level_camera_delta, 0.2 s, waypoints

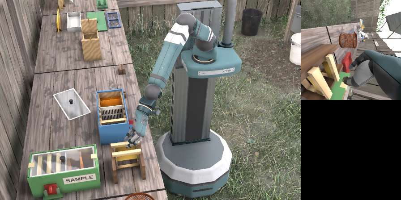R -112 1063 1063, -68 71 -18, 18 -7 -98, 17, tips 15 25 124, 15 70 125, 7 43 74. Base. Camera 1222, -1 62 79, 100 1 0

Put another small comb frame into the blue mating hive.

R498510499500500500501t500500500i500500500m500500500 B500500500
